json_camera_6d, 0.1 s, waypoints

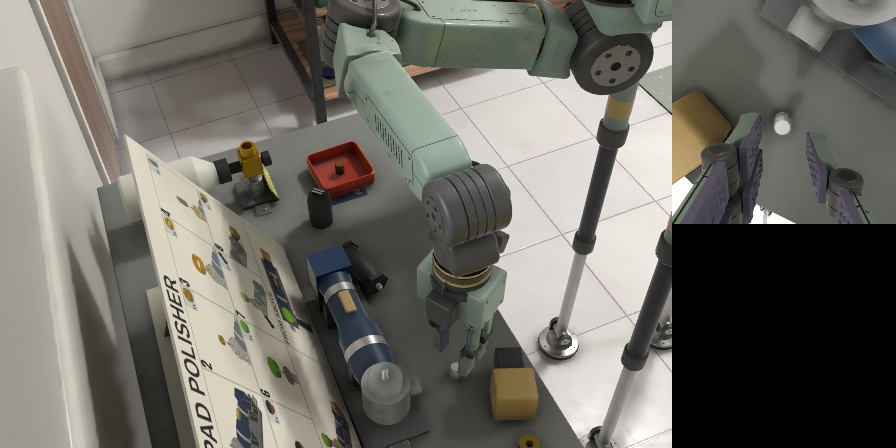R 146 147 966, 7 67 74, -78 -42 46, 30. Camera 884, -7 -67 -74
{"arm": {"position": [0.146, 0.147, 0.966], "rotation": [-0.618, 0.611, -0.495, -0.783, -0.419, 0.460], "gripper": 0.030}}

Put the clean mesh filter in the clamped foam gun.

{"arm": {"position": [0.148, 0.171, 0.992], "rotation": [-0.619, 0.608, -0.498, -0.782, -0.419, 0.462], "gripper": 0.026}}
